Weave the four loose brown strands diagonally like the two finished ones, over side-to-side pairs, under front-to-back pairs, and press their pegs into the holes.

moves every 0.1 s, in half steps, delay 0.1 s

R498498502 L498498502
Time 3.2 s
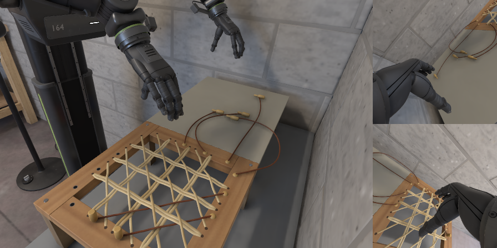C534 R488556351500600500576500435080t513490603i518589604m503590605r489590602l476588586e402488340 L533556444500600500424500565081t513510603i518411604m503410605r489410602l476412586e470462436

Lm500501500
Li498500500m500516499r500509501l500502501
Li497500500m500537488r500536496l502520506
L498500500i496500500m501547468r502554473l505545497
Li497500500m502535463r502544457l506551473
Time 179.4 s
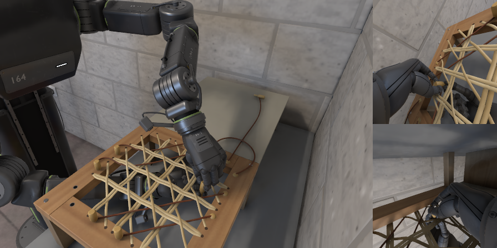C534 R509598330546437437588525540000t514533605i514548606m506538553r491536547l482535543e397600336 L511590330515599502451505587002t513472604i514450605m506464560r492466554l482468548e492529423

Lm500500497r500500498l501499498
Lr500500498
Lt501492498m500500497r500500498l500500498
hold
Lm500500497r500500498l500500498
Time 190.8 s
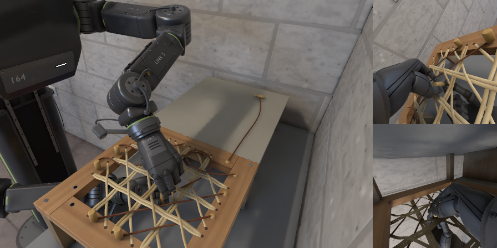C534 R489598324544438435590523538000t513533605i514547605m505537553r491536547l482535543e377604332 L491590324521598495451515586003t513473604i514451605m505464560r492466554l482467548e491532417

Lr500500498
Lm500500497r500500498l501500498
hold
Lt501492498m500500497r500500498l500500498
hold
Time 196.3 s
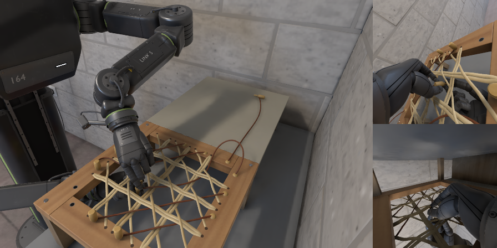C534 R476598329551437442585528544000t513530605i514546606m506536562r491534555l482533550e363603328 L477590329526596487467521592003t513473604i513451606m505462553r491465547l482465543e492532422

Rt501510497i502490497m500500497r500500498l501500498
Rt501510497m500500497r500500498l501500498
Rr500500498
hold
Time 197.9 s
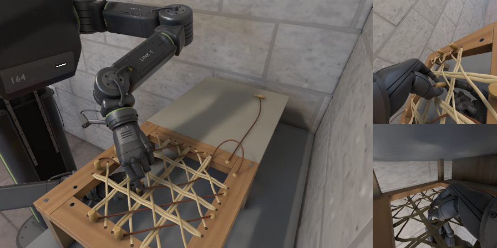C534 R476599329552438441585530544000t513531605i515545606m506538553r492536547l482534543e362603328 L477589330526596487467521592009t513477604i513448606m505462553r491465547l482465543e492532422

R483516485508512511500 L460484448508522513500m500501506r500501504l501503504e484480458
R473508472511524502500 L451492434511526514500l501502504e477484443
R464502460513536496500t502510497l500501500e485512552 L457496443508524513500m500500504r500500502l500500502e478486449
R459500455515542493500 L471496465t499500500l500500502
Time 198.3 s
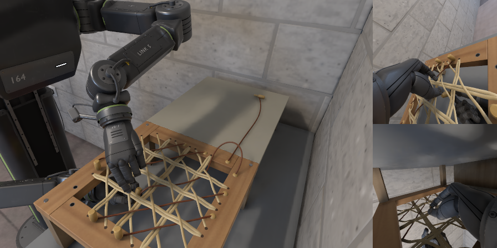C534 R474602327553444436585534541000t513531605i515545606m506538553r492536547l482534543e359604332 L472586323519598489474516595009t513476604i513444605m505464559r491466551l482467547e490528417

R465496462511536492500 Lm500500502r500500502
R475488474506526489500 L496498499500502502500r500500502
R487482486499514486500 Ll501500501
R495476495493506483500 Lr500500502
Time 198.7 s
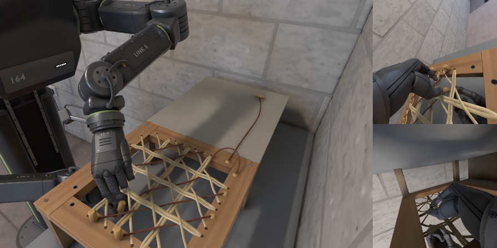C534 R468602319537447423593528525000t513531605i515546606m506538553r492536547l482535543e357606339 L468585319515598490480513597009t512476604i513444605m505464562r491466554l482467549e488527413

R500478498491502485500
hold
L498498502
R498496502
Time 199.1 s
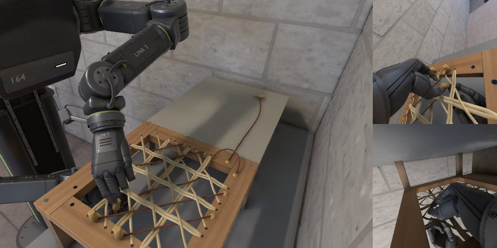C534 R467599318530442424595521522000t513531605i515546606m506538553r492536547l482535543e359606338 L468585319515598490480513597009t512476604i513444605m505464562r491466555l482467550e488527413

hold
hold
L498510500498500500500
L498522498
Rt503510497 L498528498
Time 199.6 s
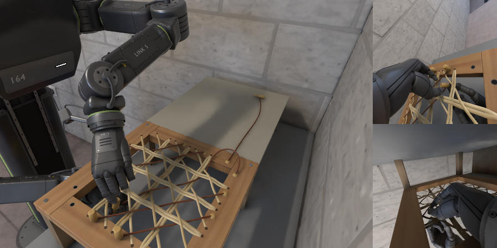C534 R467598319530442425595521522000t513531605i515546606m506538553r492536547l482535543e359606338 L468586319515598490480513597009t512476604i513444605m505464562r491466555l482467550e488527413

L500526498
hold
L500508500
hold
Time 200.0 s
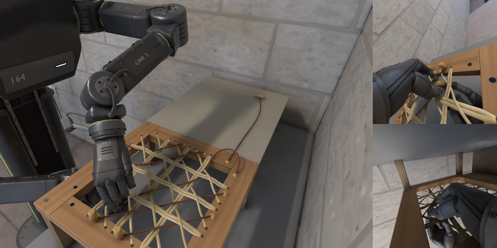C534 R467598319530442425595521522000t515531605i515546606m506538553r492536547l482535543e359606338 L468590318514598490480513597009t512476604i513444605m505464562r491466555l482467550e488531412

L498500502t500498500i499501500
Lt500496500i500503500
L498500502t500496500
Lt500496500i500504500
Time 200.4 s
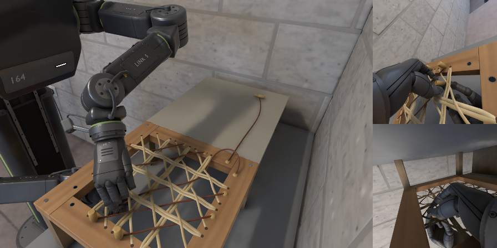C534 R467598319530442425595521522000t515531605i515546606m506538553r492536547l482535543e359606338 L468591318515598489480513597006t512474604i513446605m505464562r491466555l482467550e488531412

Lt500496500i500504500
Lt500496500i500504500
Rt500510497 Lt500499500i500501500
Lt501495498i501505498m500499499r500500499l500500499
Lt501492497i501508497m500500497r500500497l500500498
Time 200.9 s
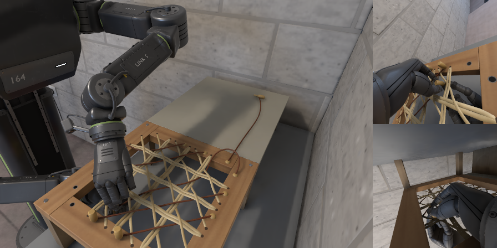C534 R467598319530442425595521522000t515531605i515546606m506538553r492536547l482535543e359606338 L468591318515598489480513597003t512471605i513448606m505464562r491466555l482467550e488531412

Ll501500498
Lt501492498i501508498m500500497l501500498
Lm500500497r500500498l501500498
Lr500500498
Lm500500497r500500498l500500498
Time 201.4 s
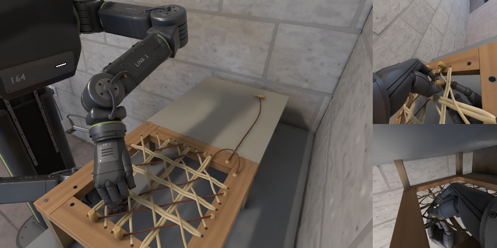C534 R467598319530442425595521522000t514531605i515546606m506538553r492536547l482535543e359606338 L468591318515598489480513597001t513470604i513449605m505463558r492466552l483467547e488531412

hold
Lm500500497r500500498l500500498
hold
Lt501496499i501504499m500500499
Lt500501500i500501500m500500501r500500501l500500501
Li500499500
Lt500501500i500498500
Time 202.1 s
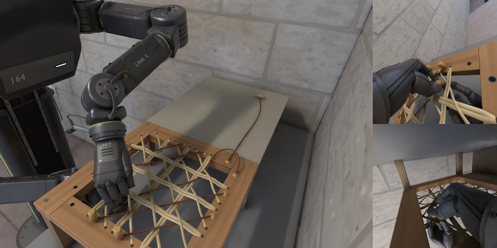C534 R467598319530442425595521522000t514531605i515546606m506538553r492536547l482535543e359606338 L468591318515598489480513597002t513471604i513449605m506463554r492466549l482467545e488531412

Lt500502500i500498500m500500501
Lt500503500i500497500
Lt500504500m500500501r500500501
Lm500499503r500500502l500500501
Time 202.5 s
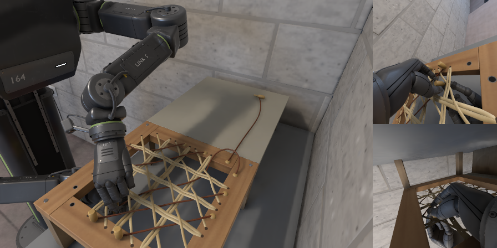C534 R467598319530442425595521522000t514531605i515546606m506538553r492536547l482535543e359606338 L468591318515598489480513597006t512474605i513446605m506463556r492466550l482467546e488531412

Ll500500503
Lm500499503r500500502
Lr500500502l501500503
Lm500500502
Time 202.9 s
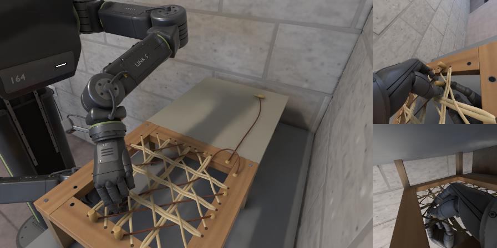C534 R467598319530442425595521522000t514531605i515546606m506538553r492536547l482535543e359606338 L468591318515598489480513597010t512476604i513445606m506463559r492467553l482467548e488531412

Lr500500502
Lm500500502l500500501
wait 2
L498498500498500498500m500501501
L496498501t500497500i500503500
Lt500495500i500505500
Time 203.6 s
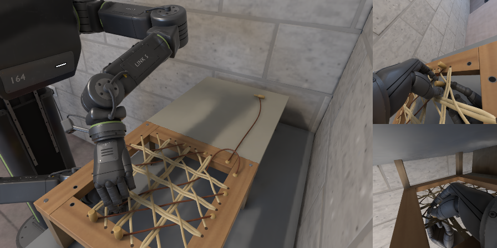C534 R467598319530442425595521522000t514531605i515546606m506538553r492536547l482535543e359606338 L468591318515598489480514597010t512476605i513445606m506463562r492467555l482467550e488531412

Lt500495500i500505500
Lt500495500i500506500
Lt500498500i500503500
Lt501495498i501506498l500500499
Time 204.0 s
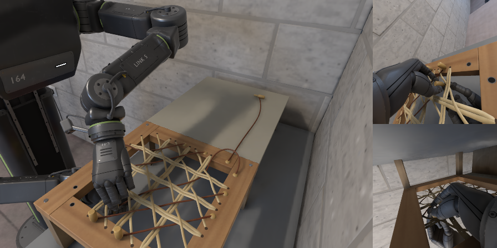C534 R467598319530442425595521522000t514531605i515546606m506538553r492536547l482535543e359606338 L468591318515598489480514597003t512472605i513449606m506464562r492467555l482467550e488531412

Lt501491497i502510496m500500497r500500498l500500498
Ll501500498
Lt501490497r500500497l501500498
Lm500500497l501500498
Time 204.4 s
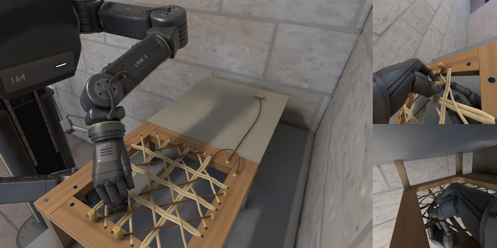C534 R467598319530442425595521522000t514531605i515546606m506538553r492536547l482535543e359606338 L468591318515598489480514597002t512472604i514451605m506463560r492467553l482467548e488531412

Lr500500498
Lm500500497r500500498l500500498
hold
Lm500500497r500500498l500500498
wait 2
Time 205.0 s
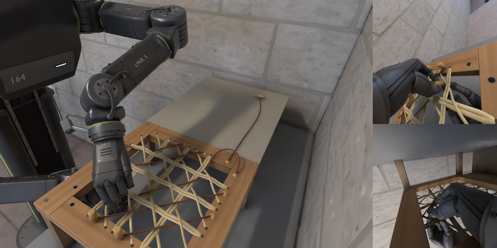C534 R467598319530442425595521522000t514531605i515546606m506538553r492536547l482535543e359606338 L468591318515598489480514597002t513471604i514450605m506463555r492467550l482467545e488531412

Rt500505498i500495498 Lm500499498r500499498l500499499
Rt500501500i500499500
Rt500499500i500501500
Rt500498500i500501500
Rt500498500i500502500 Lr499499499l500499499
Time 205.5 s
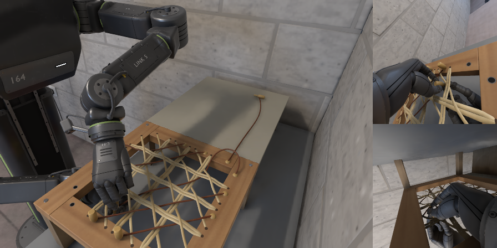C534 R467598319530442425595521522000t514529605i515546606m506538553r492536547l482535543e359606338 L468591318515598489480514597002t513471604i514450605m506462553r492466548l482466544e488531412

Rt500498500i500504500
Rt500496499i499509499m500499504r500500501l500499502
Rt499497499i498510497m500499506r500498505l501498503
Rt499499499i498506498m500499506l501498504
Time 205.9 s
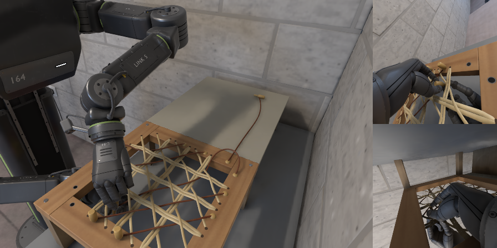C534 R467598319530442425595521522004t514526605i514549606m506537555r492536548l481534544e359606338 L468591318515598489480514597002t513471604i514450605m506462553r491465547l482465543e488531412

Rt499501500i499502500m500500504r500499503 Lr500499500
R498502502503500504500t499500500i500500501m500500504r500500502 L498488502502504498500
R498512502506500509500m500500502r500500502l500500501 L499468504505514495500
R498522502509500517500m499500502l500500501 L501448506506522491500
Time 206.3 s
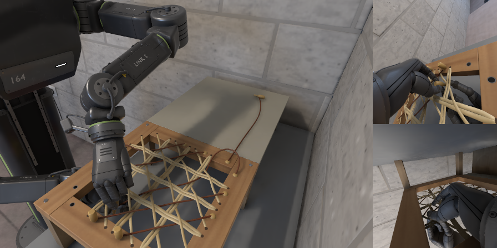C534 R467599319530442424595522522007t512526604i513554605m506536561r492534552l482533547e359606338 L468590318516598489481514597002t513471604i514450605m506462553r491464547l482465543e488531412

R496534503512500522500r500500502l500500501 L501436508508526490500e499436508
R496532503512500522500r500500502l500500501 L491444504508528488500
R496520503l500500501 L467464496510526490500
Rl500500502 L447484489510526490500
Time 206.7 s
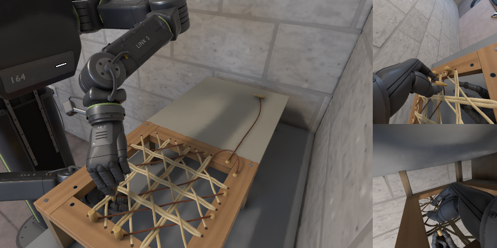C534 R467604319536451421592531523007t512525604i513553605m505536562r492534555l482533549e357606341 L468581319520598491496510599002t513471604i514450605m506462553r491464547l482465543e488522413

R498502500502500502500 L434494486510524490500
L430500484508524490500
L430500484508524490500
L437500487506522491500
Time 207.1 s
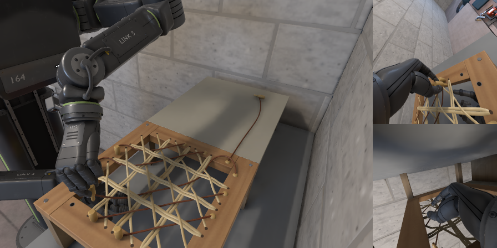C534 R467605318537453420592532524007t512525604i513553605m505536562r492534555l482533550e356606343 L458580316524597493511504599002t513471604i514450605m506462553r491464547l482465543e485519408

L449498489505518493500
L459502497503512495500
L463504511e490494488
L473510517
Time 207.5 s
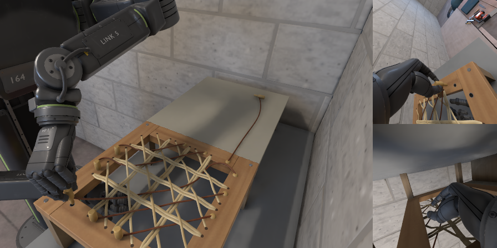C534 R467605318537453420592532524007t512525604i513553605m505536562r492534555l482533550e356606343 L450580314528596494520501598002t513471604i514450605m506462553r491464547l482465543e481518402

L487514517
L500514510
hold
hold
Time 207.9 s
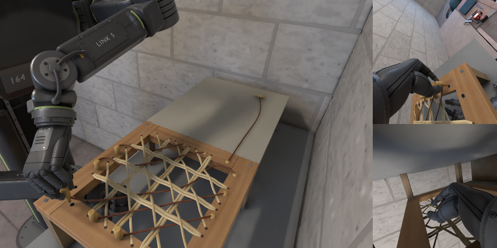C534 R467605318537453420592532524007t512525604i513553605m505536562r492534555l482533550e356606343 L448582317528596494521501598002t513471604i514450605m506462553r491464547l482465543e481518402

hold
L499500504
hold
Lt502490497
L498502502499500494500
L497506505496500491500
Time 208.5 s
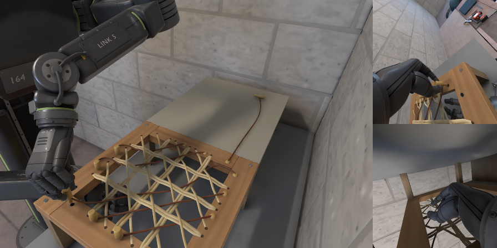C534 R467605318537453420592532524007t512525604i513553605m505536562r492534555l482533550e356606343 L448583317528596494521500598002t513471604i514450605m506462553r491464547l482465543e481518402

L497508505496500491500
L496510503
L498506502501500506500
L500504502503502516500
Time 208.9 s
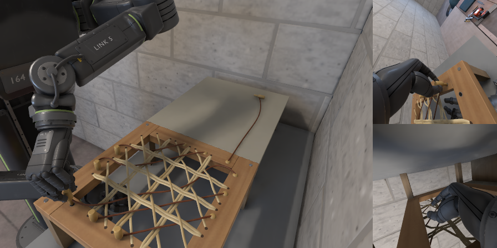C534 R467605318537453420592532524007t512525604i513553605m505536562r492534555l482533550e356606343 L448584317532594492521501598002t513471604i514450605m506462553r491464547l482465543e481519401

L502500502504502524500
L504500501505500526500
hold
L500500500502500510500
